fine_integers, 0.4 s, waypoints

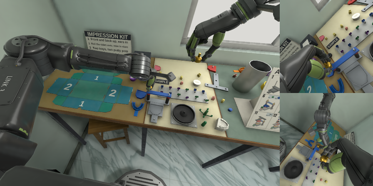R 493 -122 313, 0 1 -100, 5 100 1, 17, tips 14 29 125, 24 61 126, 5 61 126, -10 43 56, -22 42 51. L 508 36 115, 0 1 -100, -99 17 0, 16, tips 15 -32 124, 24 -63 125, 6 -65 125, -10 -43 55, -22 -42 51. Base. Camera 100 12 560, 63 11 -77, 17 -98 0
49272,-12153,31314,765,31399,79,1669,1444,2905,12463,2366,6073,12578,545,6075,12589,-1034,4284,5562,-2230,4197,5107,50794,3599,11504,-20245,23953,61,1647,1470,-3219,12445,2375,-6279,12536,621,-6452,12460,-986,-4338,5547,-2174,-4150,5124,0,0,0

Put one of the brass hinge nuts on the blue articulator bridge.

49261,-12132,31334,763,31400,81,187,1607,4059,12157,2244,5384,12372,541,5612,12420,-1065,4225,5602,-2190,4202,5124,50670,3715,11277,-20286,23831,33,173,1616,-4478,12062,2283,-5728,12400,607,-5880,12229,-998,-4367,5517,-2105,-4073,5193,-1,1,2
